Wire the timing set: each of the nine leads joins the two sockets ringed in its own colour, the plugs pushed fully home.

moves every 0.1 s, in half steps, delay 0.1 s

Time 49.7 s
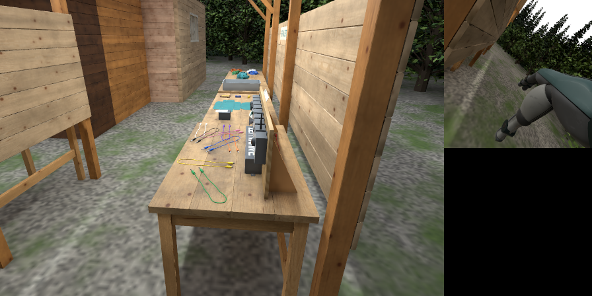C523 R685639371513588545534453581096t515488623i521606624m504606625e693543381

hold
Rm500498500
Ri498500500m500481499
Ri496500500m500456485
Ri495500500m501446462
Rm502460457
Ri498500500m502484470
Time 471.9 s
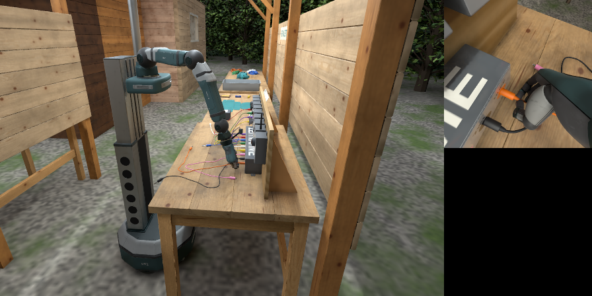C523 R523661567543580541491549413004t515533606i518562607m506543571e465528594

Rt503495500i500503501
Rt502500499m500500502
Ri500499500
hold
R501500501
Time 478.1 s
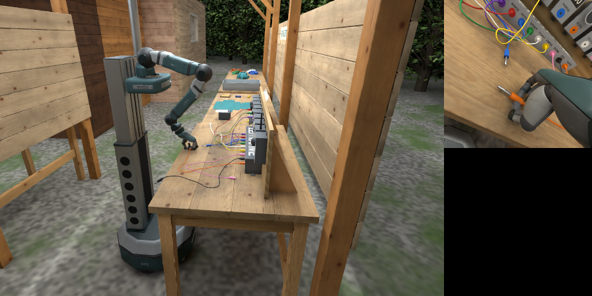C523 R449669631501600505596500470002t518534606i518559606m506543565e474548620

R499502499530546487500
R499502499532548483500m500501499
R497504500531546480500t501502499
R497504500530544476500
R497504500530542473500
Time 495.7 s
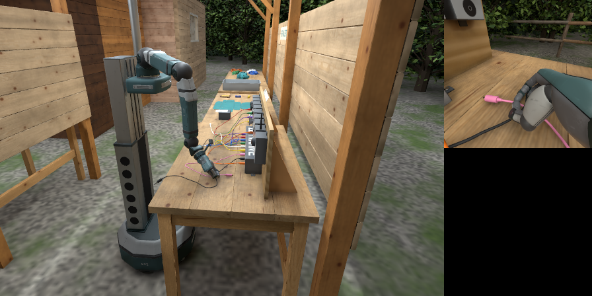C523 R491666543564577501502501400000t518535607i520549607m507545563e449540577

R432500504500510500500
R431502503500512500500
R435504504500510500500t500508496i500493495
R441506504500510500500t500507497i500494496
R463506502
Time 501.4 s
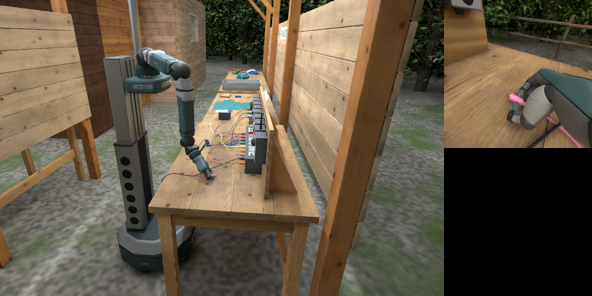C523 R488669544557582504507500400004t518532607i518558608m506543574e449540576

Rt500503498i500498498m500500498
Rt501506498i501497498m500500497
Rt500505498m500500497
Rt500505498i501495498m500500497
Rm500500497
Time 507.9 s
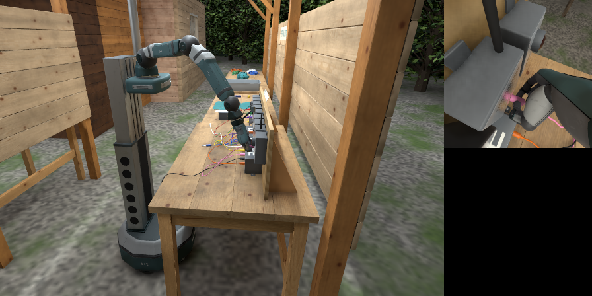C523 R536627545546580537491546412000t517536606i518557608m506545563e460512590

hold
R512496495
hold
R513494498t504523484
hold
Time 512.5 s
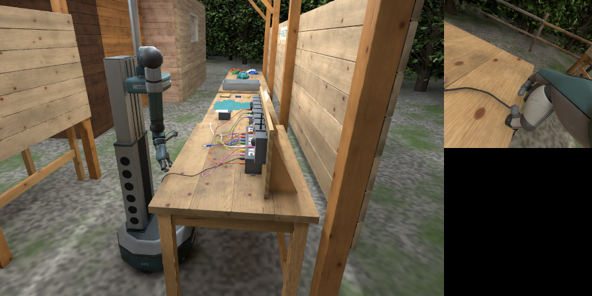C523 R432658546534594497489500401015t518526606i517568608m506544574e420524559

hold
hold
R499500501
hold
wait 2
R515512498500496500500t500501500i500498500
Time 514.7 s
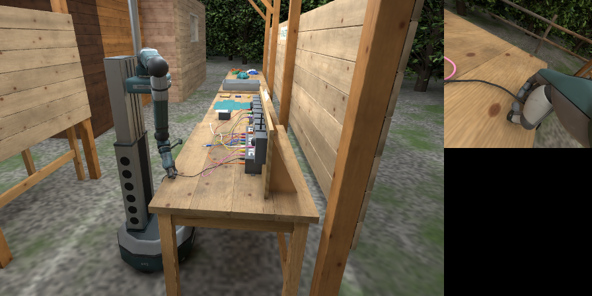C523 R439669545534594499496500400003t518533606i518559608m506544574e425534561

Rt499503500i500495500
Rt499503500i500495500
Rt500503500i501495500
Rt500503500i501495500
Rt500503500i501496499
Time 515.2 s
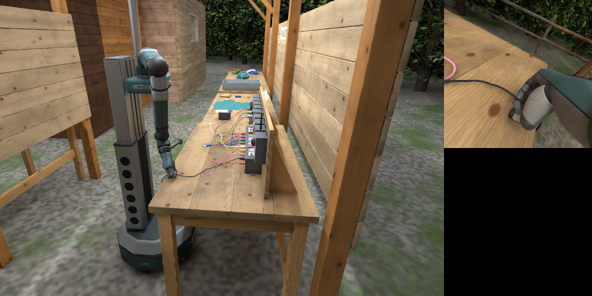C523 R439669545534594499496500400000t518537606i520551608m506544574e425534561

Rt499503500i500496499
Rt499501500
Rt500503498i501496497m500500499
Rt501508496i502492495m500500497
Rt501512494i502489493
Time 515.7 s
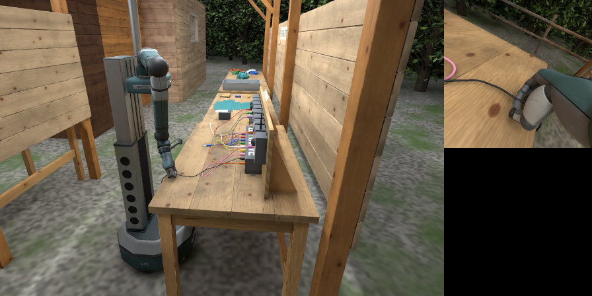C523 R439669545534594499496500400000t518537605i519550607m506544572e425534561

Rm500500497
Rm500500497
Rm500500497
Rm500500497
Rm500500497
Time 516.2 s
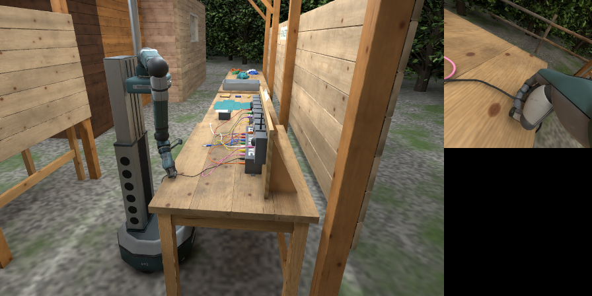C523 R439669545534594499496500400000t518538605i520550607m506544568e425534561

Rm500500497
Rm500500497
Rm500500497
Rm500501498
R501490501m500501498
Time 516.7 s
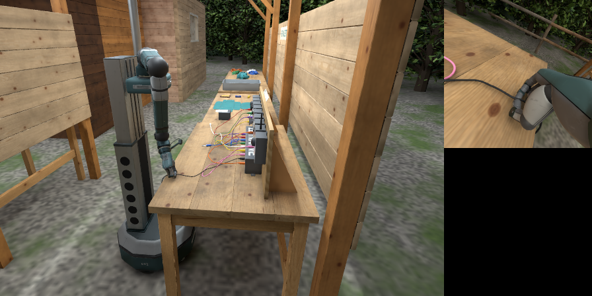C523 R439669545534594499496501400000t518538605i520550607m506545563e425534561

R503468500499500499500
R504448498t501509496i502491495
R504438498t500505498i501494497
R504436498500498500500t500504499i501495498
R507434498
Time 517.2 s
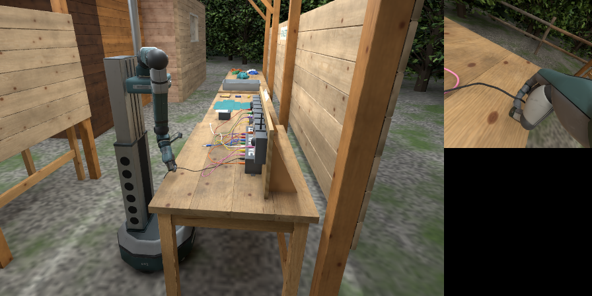C523 R440656545534594499497500400000t518538606i520550608m506545562e425522561

R510432498499498499500
R513430498499498499500
R513430498500496500500
R515430495t500505498
R521432492500496500500
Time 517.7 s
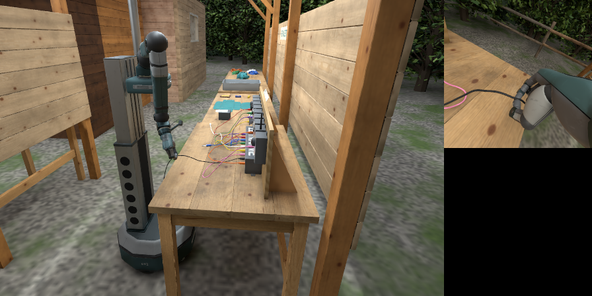C523 R443638544535594499499499400000t518538606i520550608m506545562e426504565

R528436487500494500500
R536444481500494500500
R548458470500492500500
R557476463500492500500
R561496458500492500500
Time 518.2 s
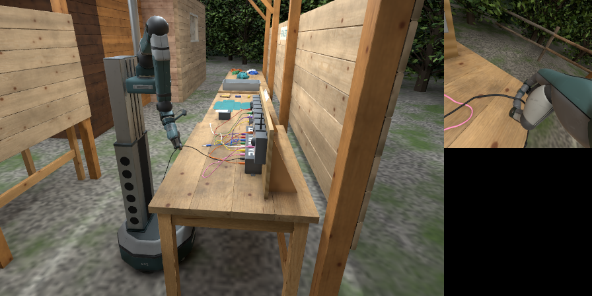C523 R453627538534594501504499400000t518538606i520550608m506545562e428491572

R561514458500492500500
R559532461500492500500
R553544467500494500500t500506497i501493495
R549550469500494500500t500507497
R545554470t501508496i502492494
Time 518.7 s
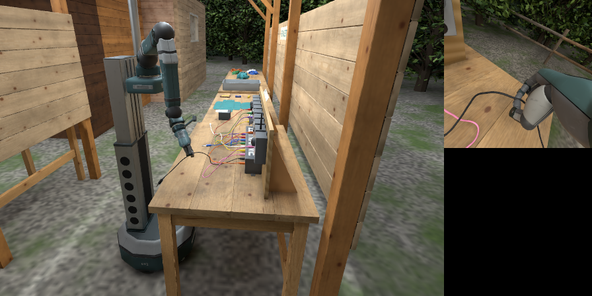C523 R467635529534594503511500401000t518538605i520550607m506545562e434501570

R544554472499496499500t501509496i502491494
R544554472499496499500t501510495i502490493
R545554470500496500500t501511495i502489493
R542552473500496500500
R540548479500496500500
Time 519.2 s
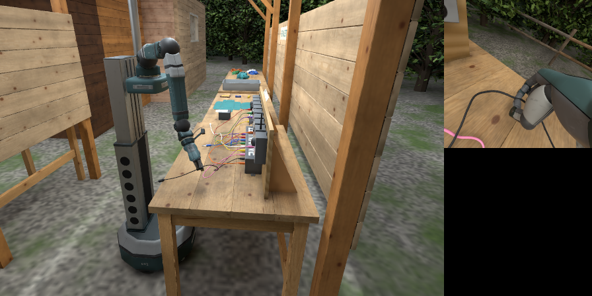C523 R479649521534594505515500401000t518539605i520550607m506545562e439517569

R537544482499496499500
R536542484499496499500
R535542485499496499500
R536542487500496500500
R535540485500496500500
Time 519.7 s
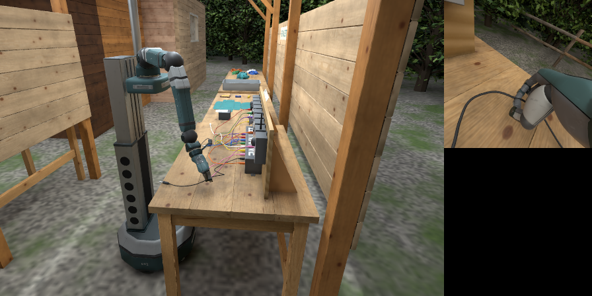C523 R488661517534594506518500402000t518539605i520550607m506545562e442532570

R535538485500496500500t501509496i502490494
R526530489t501510495i502489493
R515516495499498499500
R504504498t501509496i502491494
Rt500506498i501494497
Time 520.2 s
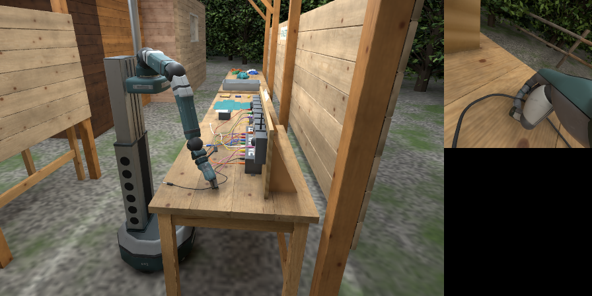C523 R494667515534594506520499402000t518539605i519550607m506545562e443541572

Rt500504498i501495497
Rt500502499i501497498m500500501
R500496500t499494502i499507500m500498503
Rt498485502i497520501m500499507
R500494500t499482502i497524501m500498508
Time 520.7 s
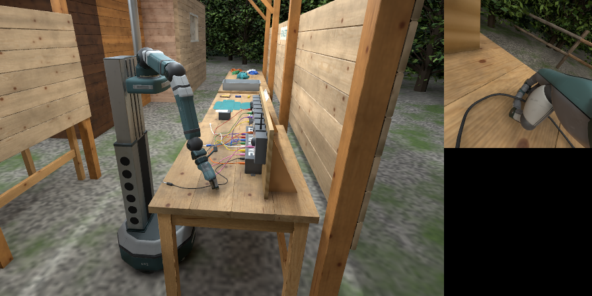C523 R494666515534594506520499402003t517533607i519558608m506543566e443540572

R500494500m500499507
R500494500t500492500i499508499m500501505
R499496501t499497499m500501503
R499496501
R500486500
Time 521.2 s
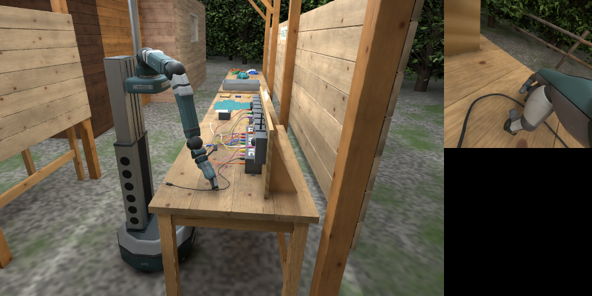C523 R494665515534594506520499402025t516519607i516575607m506543574e443539571

R500468500
R501450499
R500442500
R500440500
R500440500
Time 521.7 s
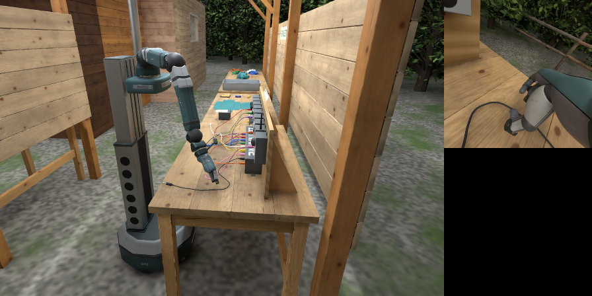C523 R494652515534594506520499402025t516519606i516575607m506543574e443527571

R501442501
R501446501
R501458501
hold
hold
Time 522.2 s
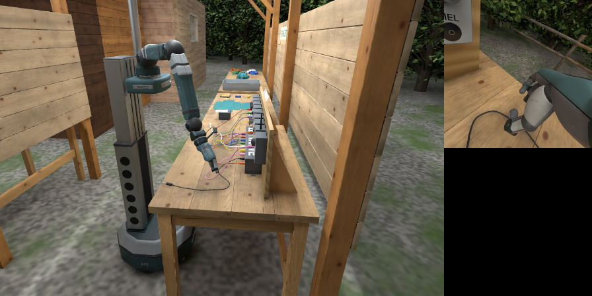C523 R494642515534594506520499402025t516519606i516575607m506543574e443516572

R500500500
hold
R496490504t501505500i500495500
R489472512
R485466538i501495500
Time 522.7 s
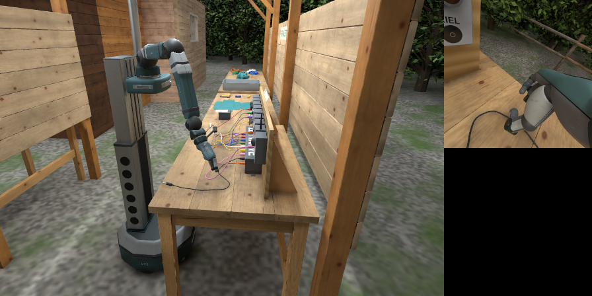C523 R492638517534594506520499402019t517523607i517571607m506543574e443513572

R486480579500496497500i500495500
R491500612501492496500
R493512628501490496500t500502500
R494514631501490496500t500503500i500499500
R494514631502488494500
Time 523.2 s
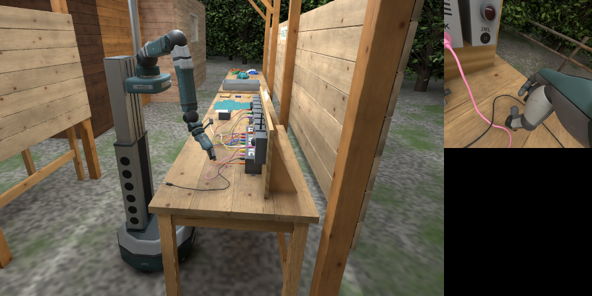C523 R490639543537593508526498404014t517526607i517567607m506543574e447505578

R495512632502486494500t500501499i500497499m500500499
R497514633501484496500t501501500i500499500m499500500
R497514633502482494500t501502499i501497499m500500499
R495514632502482494500t501501501i500501501m500500501
R495514632502480494500
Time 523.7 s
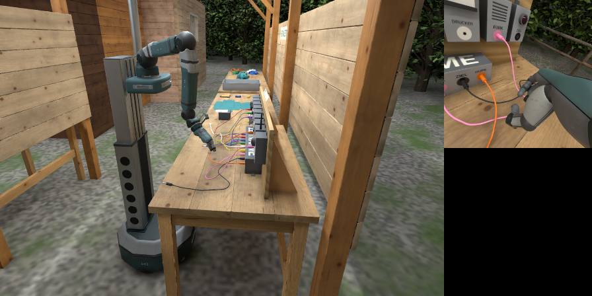C523 R488642576540591515540498408011t518528606i518565607m506543573e458508589

R495514632504478496500
R497512633504476496500t500499500
R497512633504474496500
R497514633504472496500
R497514633504470496500
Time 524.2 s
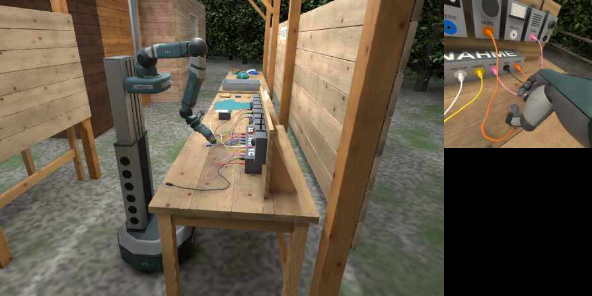C523 R486645609539589526558498419012t518527607i518566608m506543574e471516607

R495514632504468496500
R495512632504466496500
R494512634504464496500
R494512634505464497500
R497512633507464495500
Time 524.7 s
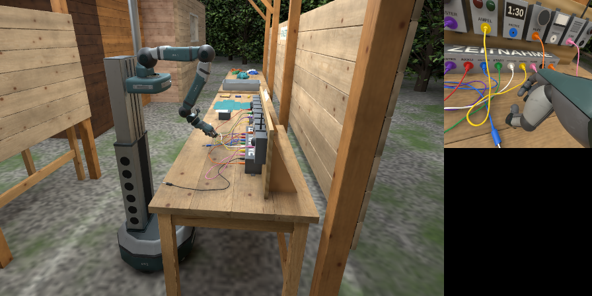C523 R484648643532586539580498440012t518527607i518566608m506543574e478524635

R495512632505464497500
R495512632507464498500
R494512634507464498500
R494512634507466498500
R495512632507466498500
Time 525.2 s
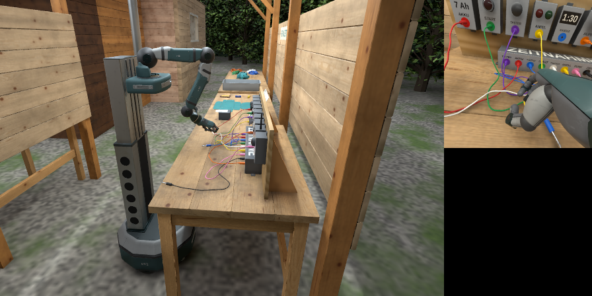C523 R482652679518583553595499470012t518527607i518566608m506543574e475527665

R494512631506468500500
R492512632506470500500
R494510634507472501500
R494512634507474501500
R494512631507476501500
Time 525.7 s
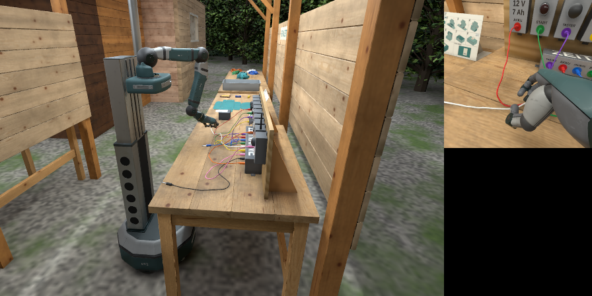C523 R480655713503580560600499495012t518527607i518566608m506543574e464528688

R494512631506478500500
R493510628506480500500
R493510622507482501500
R492508608504486501500
R495506584504488501500
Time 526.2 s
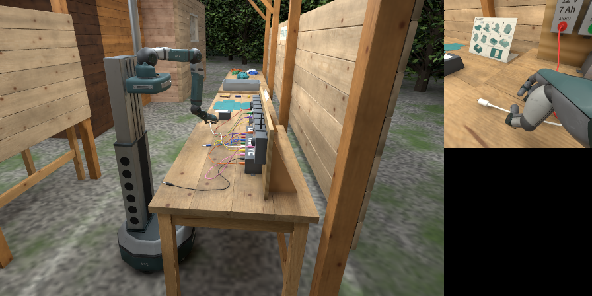C523 R479657742494577563599500510012t518527607i518566608m506543574e452531701

R496504555
R497502527
hold
R500500500500500500500
hold
R499506507497496500500
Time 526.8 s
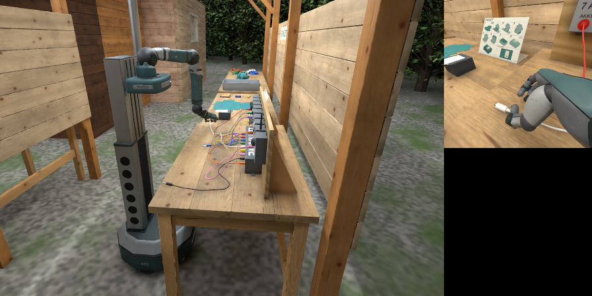C523 R478658749491577564599500514012t518527607i518566608m506543574e450532704

R493520526493490499500
R490532542489486498500
R490538545489484498500
R492538536491488498500
R496534520496494499500
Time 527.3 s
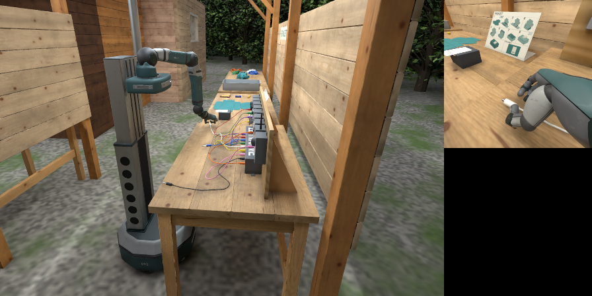C523 R476666758486582556597500524012t518527607i518566608m506543574e446538706

R499524504
R501512499
hold
Rt499500500
Rt499505500i500495500
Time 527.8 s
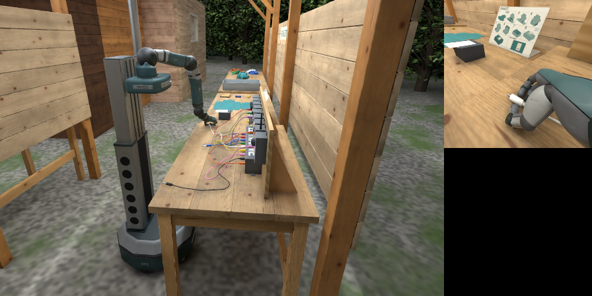C523 R476669758486582556597500525012t518527607i518566608m506543574e445541706

hold
Ri501495500
Rt500503500i501495500
Ri501495500
R500502500i500495500
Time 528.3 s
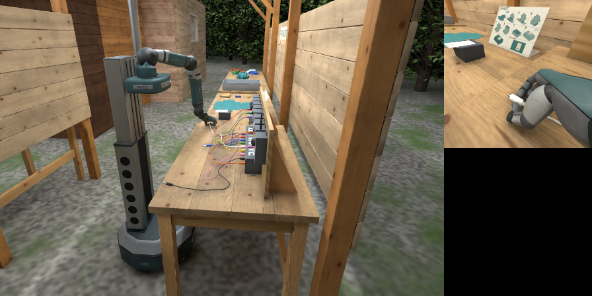C523 R476669758486582556597500525004t518532607i519559608m506543574e446541706

Rt500499499i500499499m500500499
Rt500502498i500498498m500500497
Rt500504497i501496497
Rt500504498m500500497
Rt500505498i501495498m500500497
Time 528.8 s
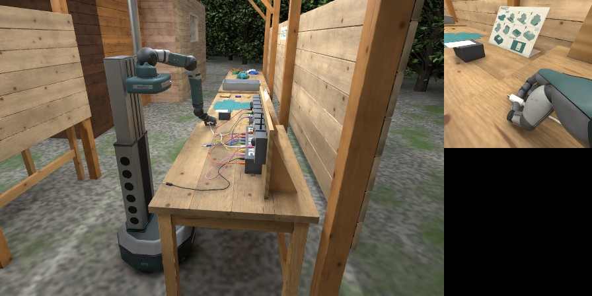C523 R476669758486582556597500525002t518533605i519558607m506543571e445542706

Rt500503499m500500497
Rt499502500i500496499m500500497
Rt500502499i500495498m500500497
Rt500503499m500500497
R499502499503502500500m500500497
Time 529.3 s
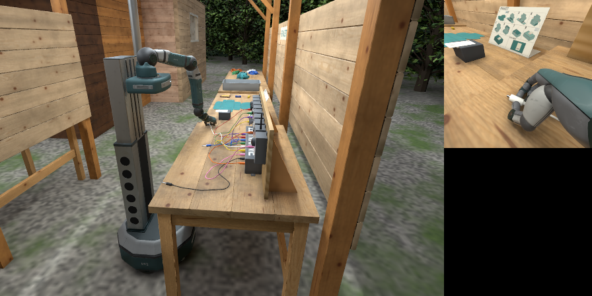C523 R476669758486582556597500525002t518534606i518558608m506544566e446542706

R499502499509506502500m500500497
R499502499516510503500t500502499m500501498
R500502500517510505500i501496498
R500502500513508503500m500501499
R500502500
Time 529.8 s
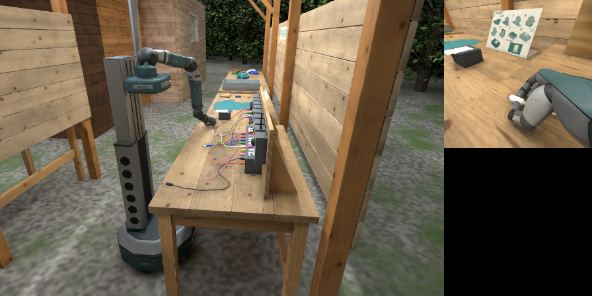C523 R476669759488576564598500518002t518534606i518558608m506544563e445545706

R500502500503502500500
Rm500500501
hold
R500488500t501504498i501494497m500500502
R500462500t501508496i502490495m500500501
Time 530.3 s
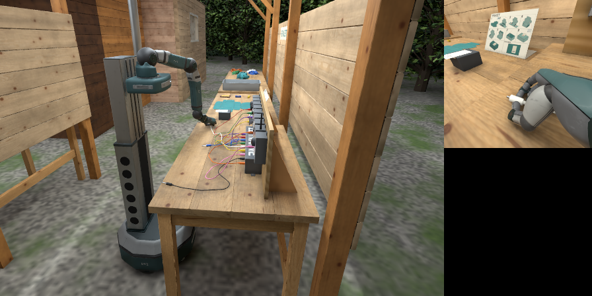C523 R476669759489574566598500517003t518534606i519558608m506545564e445544706

R500432500
R501414499t501504498i501494497m500500498
R502406486500504503500t501503499i500495497
R508404464499508504500t501504498i500494496
R513406440500512506500t501506498i501492496
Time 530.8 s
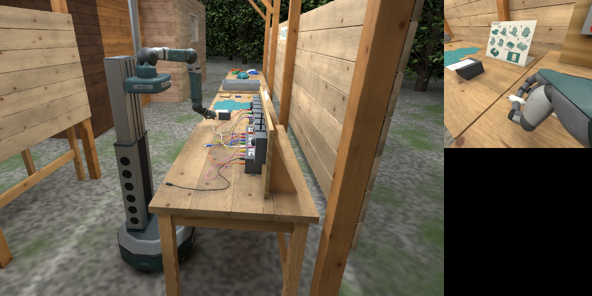C523 R476650756489574566599501515002t518534606i519558608m506545563e447523705

R517408421499516507500t501507497i501491495
R517410411499520510500t501508496i501490495
R520410408499522510500t502509495i502489494
R522412409501522508500
R526410411499522507500i502490494
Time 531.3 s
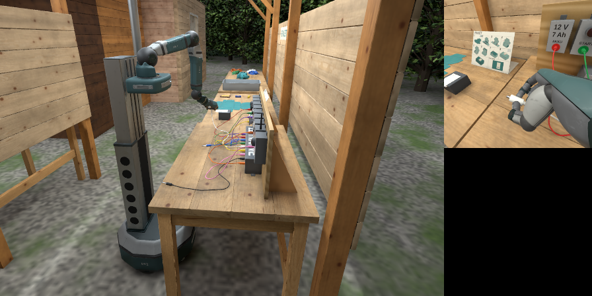C523 R481626736495574567600508499002t518534606i519557608m506545563e451497693

R531412410499524510500
R537416407499528510500
R538426400499530510500
R537436392501532508500
R531450383501534508500
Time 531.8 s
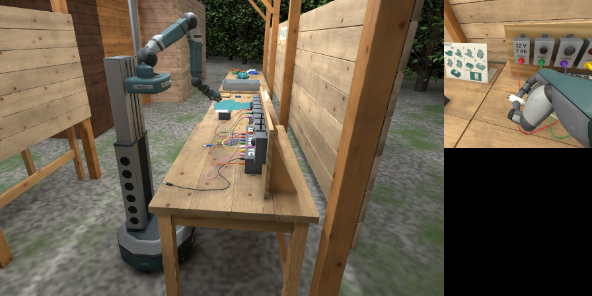C523 R490604709506574567595516473002t518534605i518557608m506545563e450475674

R528462375501536511500
R525474372501538511500
R522486370502540510500
R517500366502540510500
R513512365503542511500
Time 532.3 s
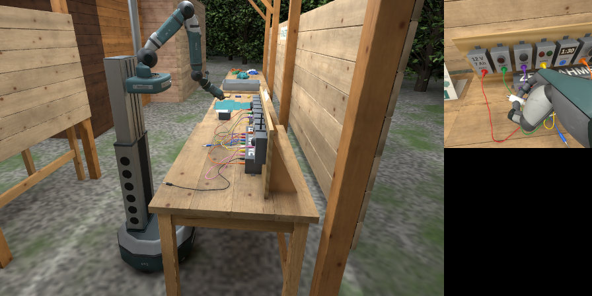C523 R496598678521574564580525445002t518534605i518557608m506545563e449467655

R513520365503542511500
R517526366505542510500
R523530368503542508500
R526532368503540508500
R526532368505540510500
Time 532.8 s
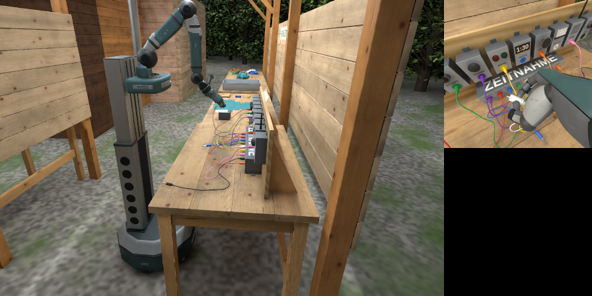C523 R501604646537574557553534422002t518534605i518557608m506545563e455470638

R526532368506540508500
R525532367506538508500
R526532365505538507500
R526532365505536507500
R525532367507534507500t501508497i502489493
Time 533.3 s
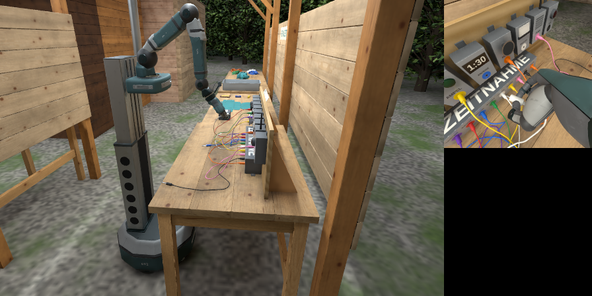C523 R508611617548574548525540412002t518534605i518557608m506545563e457477620

R523530368507534507500
R525530367507532507500
R523530371506530505500
R524530377506528505500
R528530396504522504500
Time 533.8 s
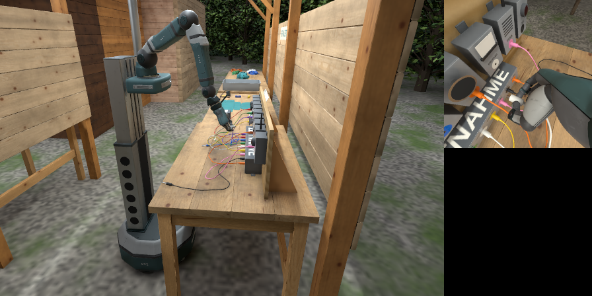C523 R516620582556574537496548412002t518534606i518557608m506545563e458486604

R540528428504514501500
R547528459504508501500
R550526480
R541520490
R521510495t501507497i502490494
